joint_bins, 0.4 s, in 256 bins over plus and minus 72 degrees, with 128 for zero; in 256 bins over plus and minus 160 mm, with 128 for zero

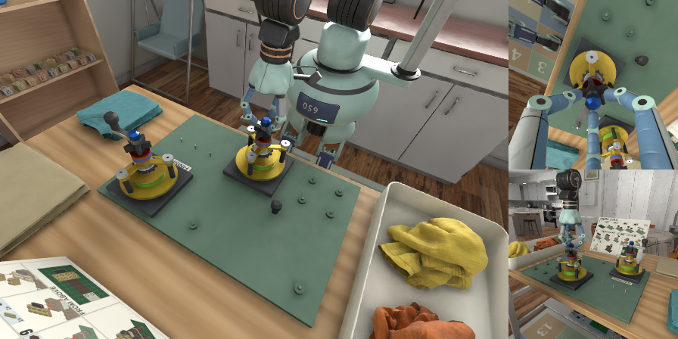R joints 8 14 124 2 34 -7, 373 -52 190, 1 0 -100, 100 -4 1, 38, tips 0 -27 146, 23 13 147, -23 14 146. Torso joints 281. Base. Camera 821 136 553, -60 -27 -75, -49 87 8

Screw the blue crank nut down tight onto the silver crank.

128 128 128 128 128 83 42 128 135 128 124 125 128 134 124 128 128 128 128 128
